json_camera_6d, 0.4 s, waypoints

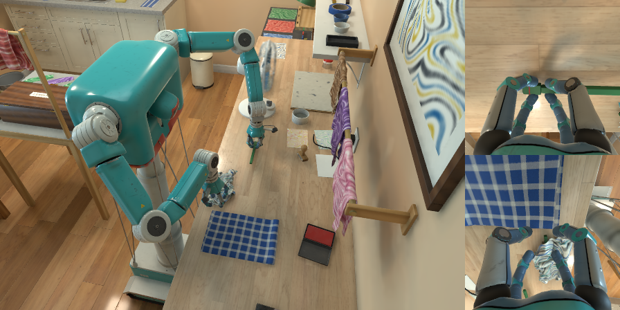R -60 174 1276, 14 73 66, -53 -51 68, 46, tips 0 -29 123, 29 0 123, 0 30 123, -30 0 123. L 110 -49 1608, 1 73 69, 54 57 -61, 20, tips 0 14 122, 18 0 123, 0 -19 122, -14 0 122. Base. Camera 2011, -1 -73 -69
{"right": {"position": [-0.060, 0.174, 1.276], "rotation": [-0.836, 0.448, -0.318, -0.531, -0.511, 0.676], "gripper": 0.046, "thumb": [0.000, -0.029, 0.123], "index": [0.029, 0.000, 0.123], "middle": [0.000, 0.030, 0.123], "ring": [-0.030, 0.000, 0.123]}, "left": {"position": [0.110, -0.049, 1.608], "rotation": [0.839, -0.379, 0.391, 0.544, 0.574, -0.612], "gripper": 0.020, "thumb": [0.000, 0.014, 0.122], "index": [0.018, 0.000, 0.123], "middle": [0.000, -0.019, 0.122], "ring": [-0.014, 0.000, 0.122]}, "base": [0.000, 0.000, 0.000]}

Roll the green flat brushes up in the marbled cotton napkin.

{"right": {"position": [-0.060, 0.174, 1.277], "rotation": [-0.836, 0.448, -0.318, -0.531, -0.510, 0.676], "gripper": 0.046, "thumb": [0.000, -0.029, 0.123], "index": [0.030, 0.000, 0.123], "middle": [0.000, 0.030, 0.123], "ring": [-0.030, 0.000, 0.123]}, "left": {"position": [0.120, -0.047, 1.632], "rotation": [0.837, -0.381, 0.392, 0.547, 0.573, -0.611], "gripper": 0.005, "thumb": [0.000, 0.007, 0.118], "index": [0.005, 0.000, 0.116], "middle": [0.000, -0.006, 0.117], "ring": [-0.003, 0.000, 0.116]}, "base": [0.000, 0.000, 0.000]}
